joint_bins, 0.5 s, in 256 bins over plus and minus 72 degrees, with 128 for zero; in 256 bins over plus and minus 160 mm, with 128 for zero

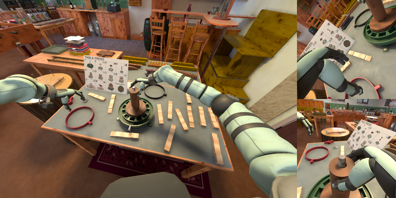R joints 69 36 -52 75 116 -57 29, 558 23 223, -36 55 -75, 82 58 4, 48, tips 15 7 104, 20 67 105, 5 68 105. L joints 87 91 -90 109 103 -41 20, 501 323 222, 0 0 -100, -87 49 0, 66, tips 13 0 104, 20 -78 106, 5 -79 105. Torso joints 250. Base. Head -7 40. Camera 127 2 617, 68 -10 -73, -12 -99 2

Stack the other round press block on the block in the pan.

128 132 132 125 135 122 124 211 127 120 128 128 138 128 128 137 128 128 128 128 128 128 128 128 210 128 128 128 128 128 128 128 128 128 128 128 128 128 128 128
